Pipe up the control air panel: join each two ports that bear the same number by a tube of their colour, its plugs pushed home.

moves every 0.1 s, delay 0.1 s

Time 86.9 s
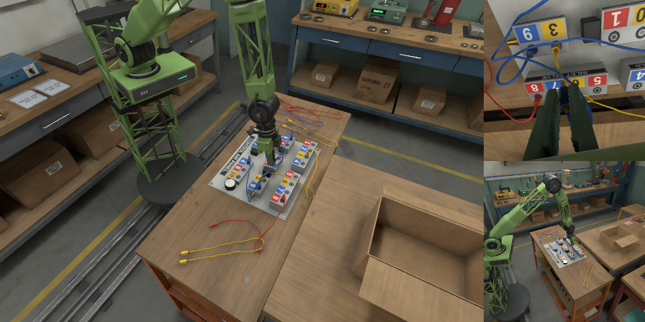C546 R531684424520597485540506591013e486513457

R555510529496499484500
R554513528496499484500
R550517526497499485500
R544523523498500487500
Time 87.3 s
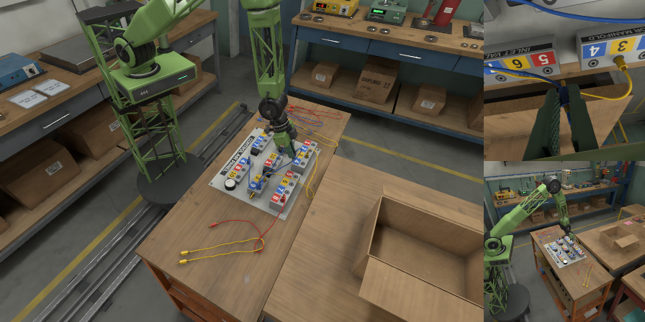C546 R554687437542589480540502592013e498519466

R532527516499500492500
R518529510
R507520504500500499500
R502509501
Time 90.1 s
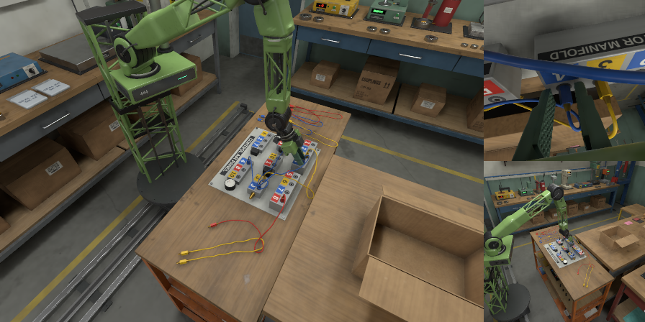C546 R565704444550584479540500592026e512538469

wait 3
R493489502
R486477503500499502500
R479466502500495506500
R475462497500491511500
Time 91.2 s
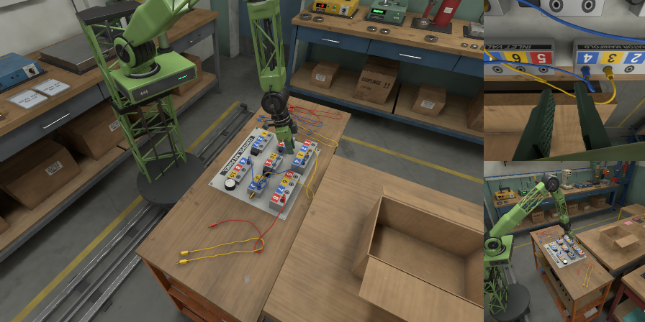C546 R548682437532593484523509597026e496515469

R455492460498492520500
R452495458498492522500
R451498457498493523500
R452500458499493523500
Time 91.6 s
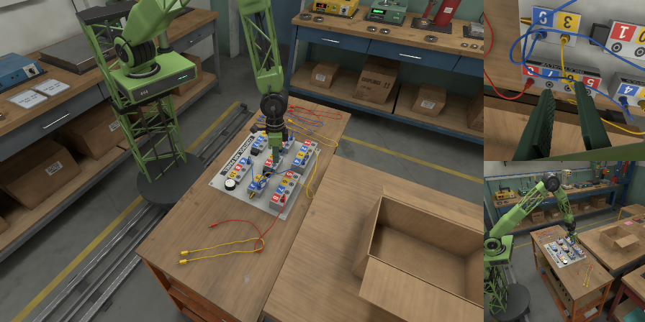C546 R528678420506598483508516598026e487511461

R453502460499493523500
R454505461499494523500
R457510464499494524500
R459514465499494524500
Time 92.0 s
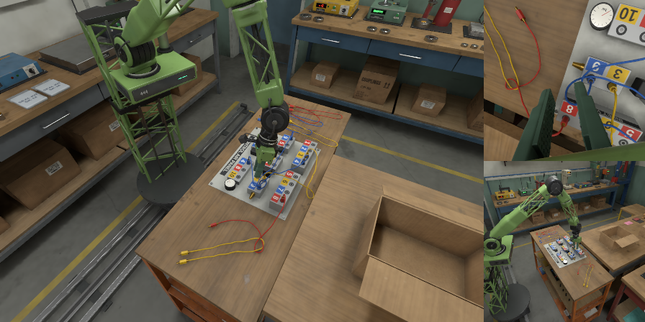C546 R509680403475595481492518598026e484516451

R463519468499494524500
R465522471500494524500
R469527474501494524500
R472529477501494523500
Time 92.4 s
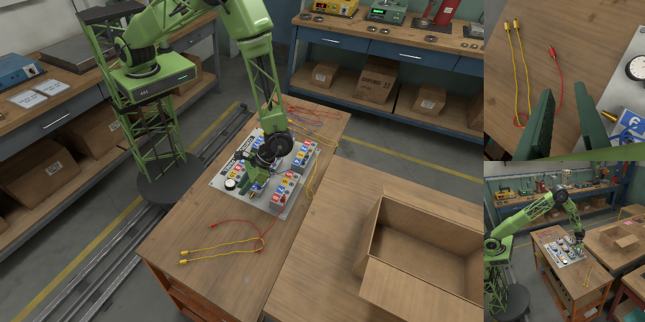C546 R493688390446581477478512597026e488531441

R476532480500494523500
R479533483500493523500
R484533486500495518500
R488530489500497511500
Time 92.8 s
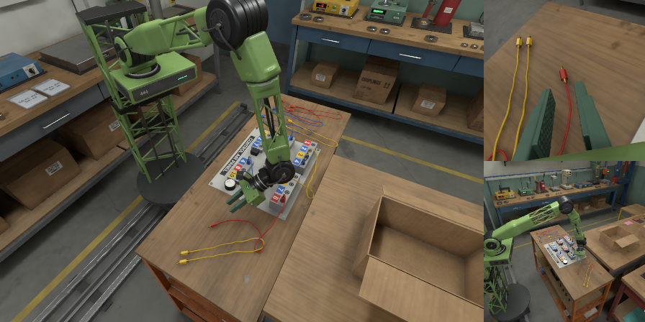C546 R484701382425560472467502594026e496555432

R493520494500498505500
R498509498500499502500
R500501500
hold
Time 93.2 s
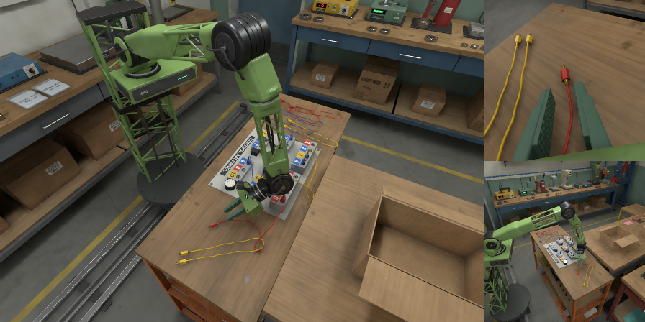C546 R481708379422554470465500594026e498567429

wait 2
R491501497
R481502493500499500500
R475505491
R477509492
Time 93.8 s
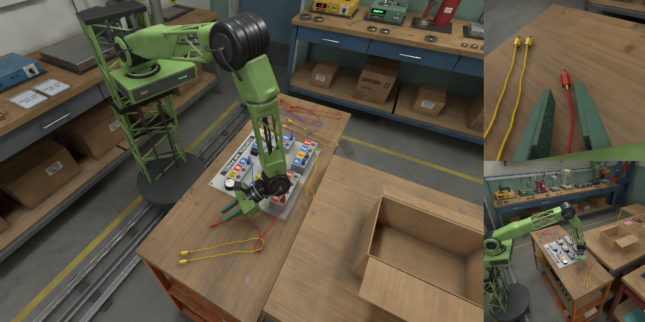C546 R477708378422555470464500593026e496567427

R482513494500499500500
R487515495
R493514497
R497512499
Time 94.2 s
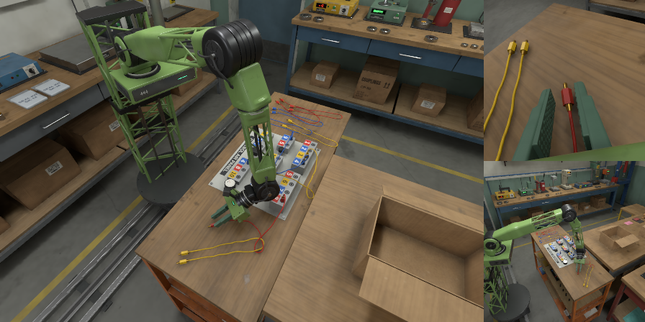C546 R469713375422555469463500593026e492570422

R499507500
hold
hold
R500500500500500500474
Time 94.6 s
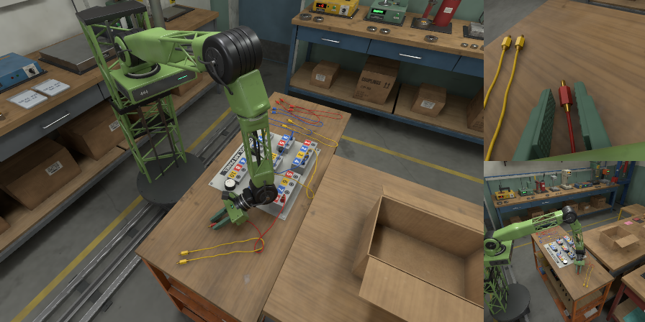C546 R468717374422555469463500593026e492573420

hold
hold
hold
hold
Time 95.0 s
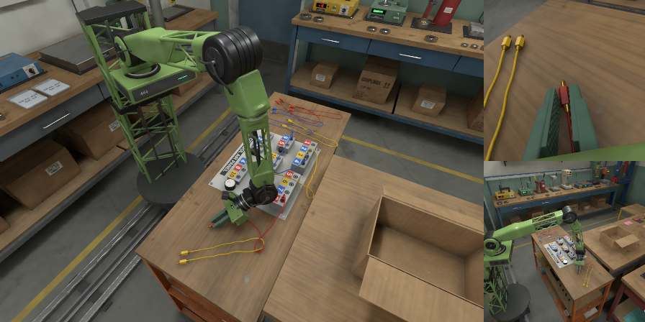C546 R468717374422555469463500593014e492573420

hold
hold
hold
R501484501500500499500
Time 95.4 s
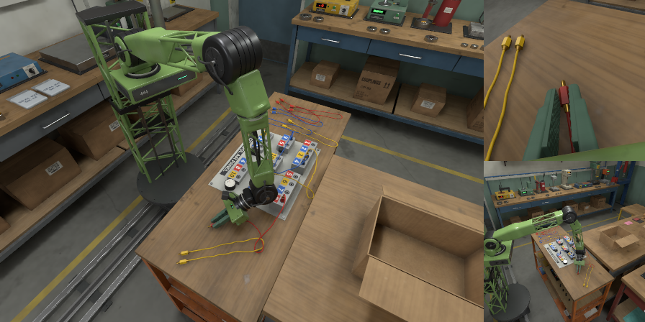C546 R468717374422555469463500593013e492573420

R501469502500501497500
R503465504501503489500
R504471505502505481500
R506471506501506477500
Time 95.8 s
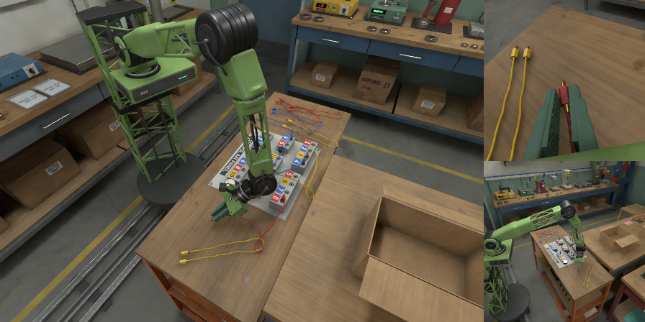C546 R469705375428563471466503594013e489560423

R507470508501507476500
R509471511501507476500
R510472515501506476500
R514476523501506475500
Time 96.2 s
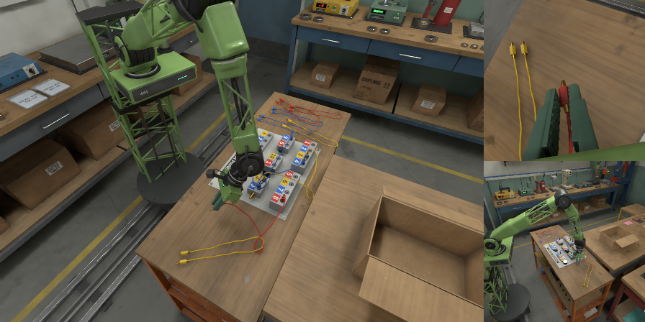C546 R472693379452585478478512597013e476535426

R518481530502505475500
R519486536503505476500
R520489540503506476500
R521493543503506476500
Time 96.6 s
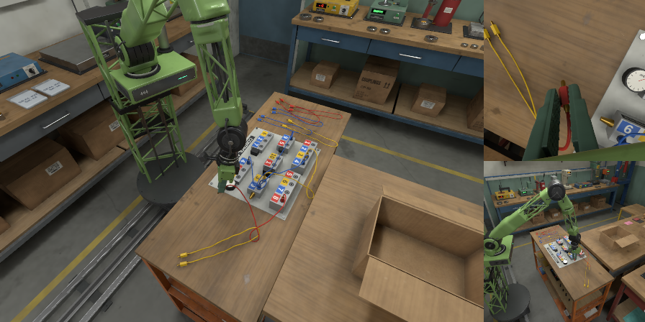C546 R480685393483597484490515598013e466516433

R522497546504506476500
R521500545503507478500
R519502543503507479500
R519506545502507480500
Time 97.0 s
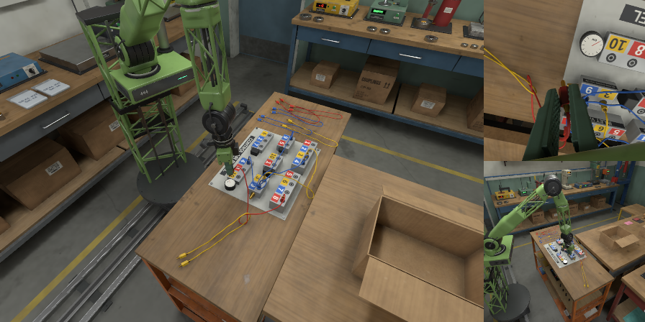C546 R489683412515598488505511599013e463508439

R520509547502507481500
R520516545502508482500
R518523541502508483500
R515532532502508485500
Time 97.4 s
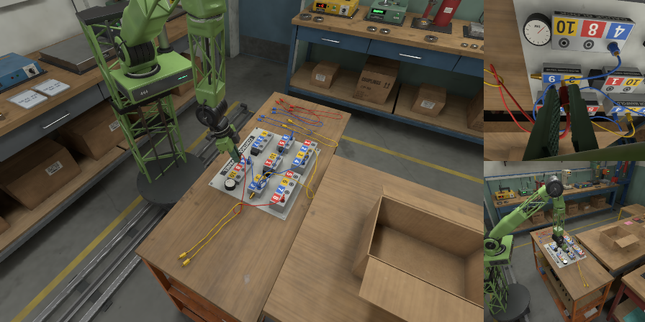C546 R497687431540591488519505598013e469512440

R511539523501508488500
R506538514500506492500
R503532507
R501520503
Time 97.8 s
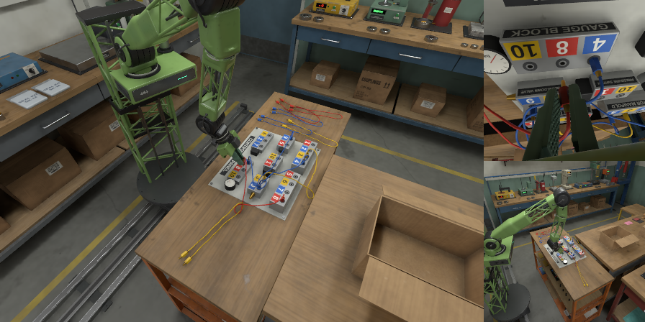C546 R501703440552584484529500596013e483534434

R500509501
hold
hold
R500502499
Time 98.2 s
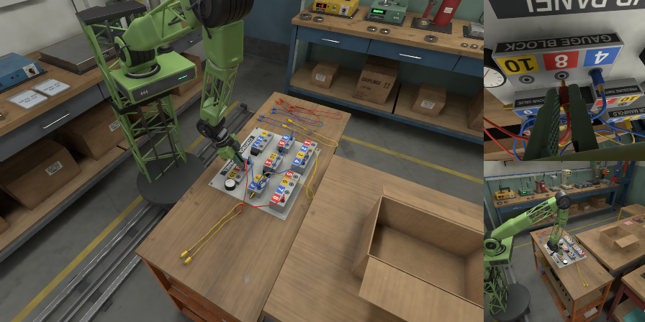C546 R501706440552584484529500596013e486540432

R500505499500501501500
R500508500
R500509501
R499511500
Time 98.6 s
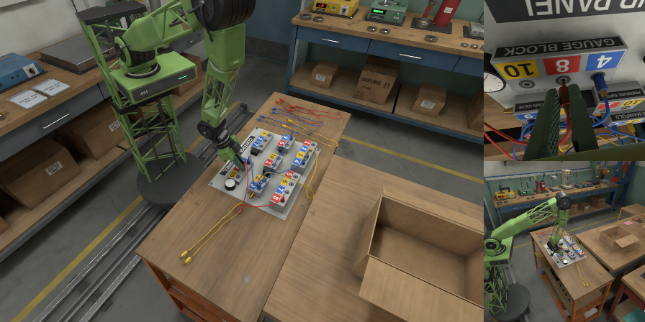C546 R501709440551585484530501596013e487542432

R499512500
R499514500
R500514500
R500513500
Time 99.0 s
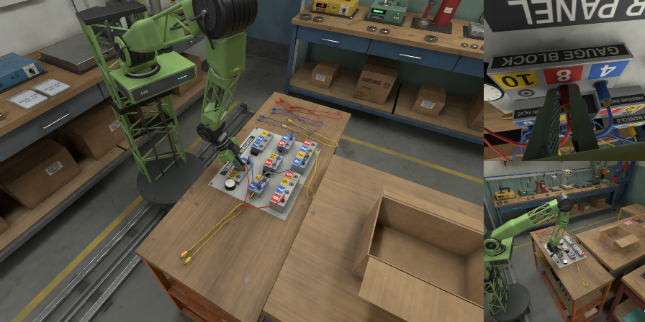C546 R501711440553583483529501596013e488547430

R500512500
R500506500
R500500500
R500498500
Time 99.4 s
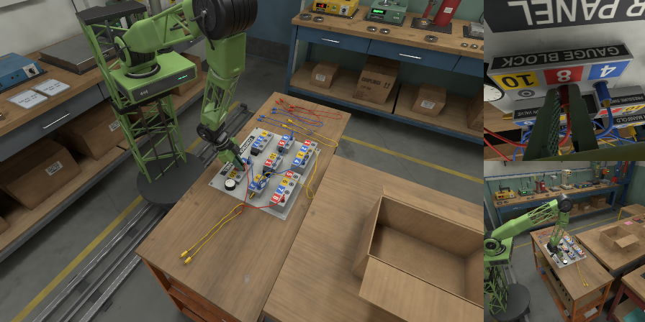C546 R501711440552584483529501596013e488547430

hold
hold
R500500500
hold
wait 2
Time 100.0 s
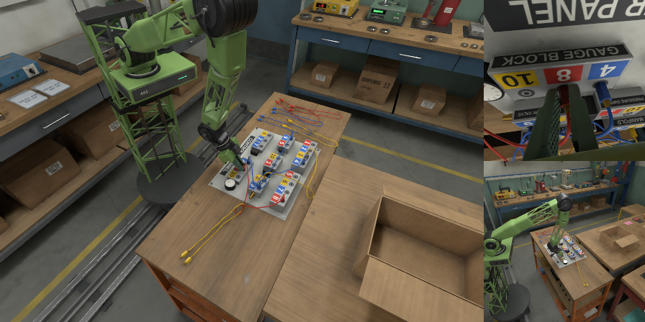C546 R501711440551585484530501596013e489546431

R500500500500500500513
hold
hold
hold
R497495501
